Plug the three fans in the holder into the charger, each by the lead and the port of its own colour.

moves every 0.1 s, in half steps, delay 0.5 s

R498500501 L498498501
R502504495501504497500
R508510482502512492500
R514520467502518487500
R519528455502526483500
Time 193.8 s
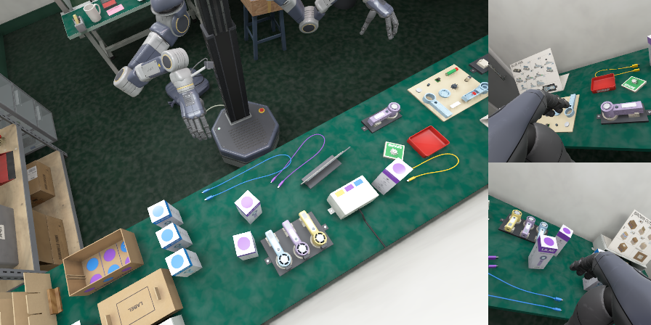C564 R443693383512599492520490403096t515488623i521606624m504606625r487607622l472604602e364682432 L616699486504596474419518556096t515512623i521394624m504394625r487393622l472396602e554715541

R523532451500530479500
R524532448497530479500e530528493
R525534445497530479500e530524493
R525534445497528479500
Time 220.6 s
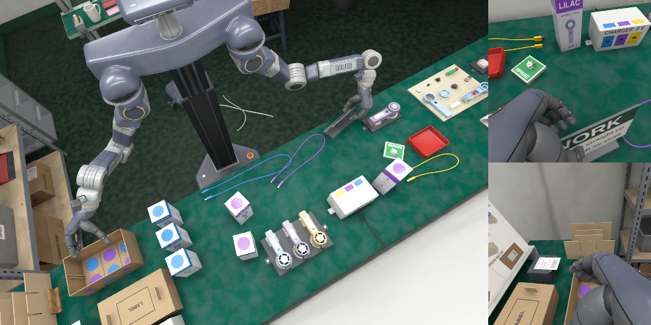C564 R352701277526571434407500463093t515493624i521601625m503600625r487601622l473598606e345718376 L591749423447584492442470576031t515476624i521430626m504430625r488430622l472427609e530714450

hold
hold
Lt500501500i500498500
Lt499508502i499490502m500507496r500505498l501501500
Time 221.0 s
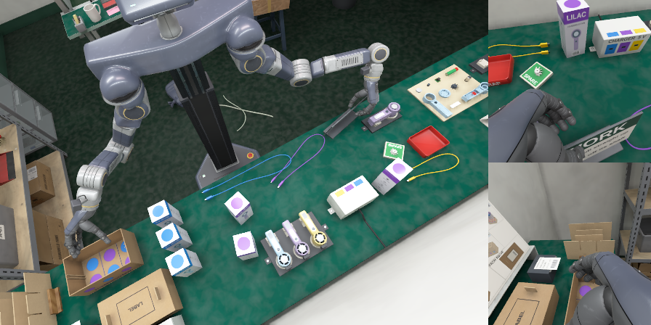C564 R352701277526571434407500463093t515493624i521601625m503600625r487601622l473598606e345718376 L595742424447584492442470576031t515476624i521430626m504430625r488430622l472427609e535709451

Lt499521502i497477501m501522478r501521485l503514496
Lt500530500i495470499m502523463r502528467l507531479
Lt500527497i495475496m503517458r502524453l506532461
Lt501517497m502504473r501510460l504518460
Lm500501487r501502481
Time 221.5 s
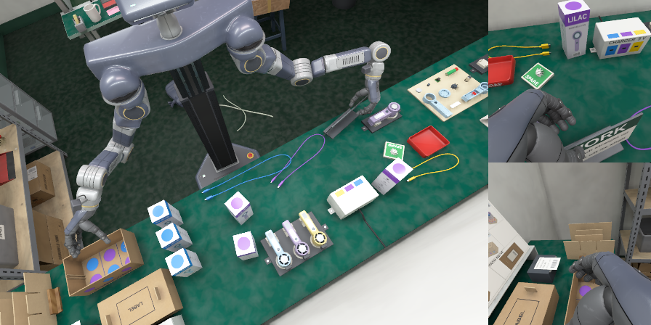C564 R352701277526571434407500463093t515493624i521601625m503600625r487601622l473598606e345718376 L595741424447584492442470576032t515477624i521429626m504430625r488430621l472427609e536708451

Lm500501495l500500490
Lm500501497r500500498
L501492493t500491501i500508500r500499497l500500496
L503482480499500498500t500484501i500512500
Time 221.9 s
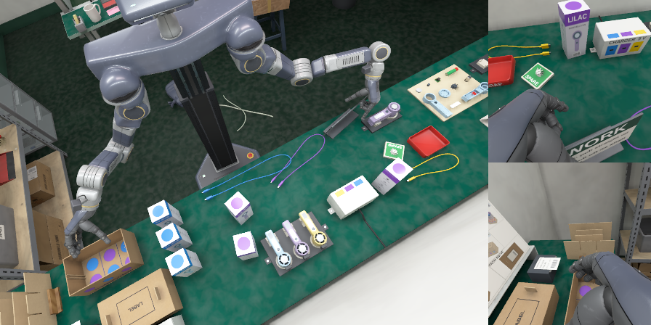C564 R352701277526571434407500463093t515493624i521601625m503600625r487601622l473598606e345718376 L595741424447584492442470576066t515507624i516398625m506456583r490461580l479461580e536708451

L505470463498498496500t500485501i500511500l500499497
L504460448498496496500t500488500i500511500
L502456444498494496500t500487500i500513500e508498486
L500462450499494498500t499487500i500513500e506498490
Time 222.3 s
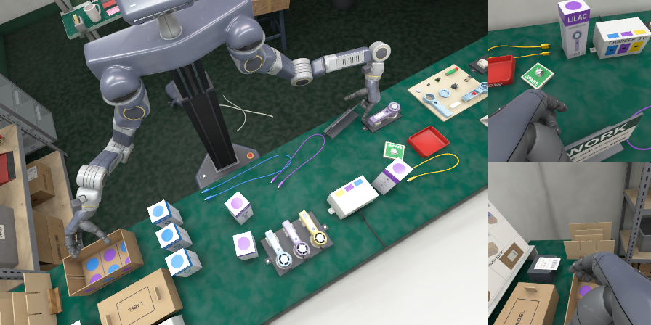C564 R352701277526571434407500463093t515493624i521601625m503600625r487601622l473598606e345718376 L596741424447584492442470576070t515512623i515398625m506456575r490461568l479462563e536708451

L498470462499496498500t500488500i500512500
L497478474499496498500t500490500i500512500
L497488486t500491500i500511500
L497496495t500491500i500505500
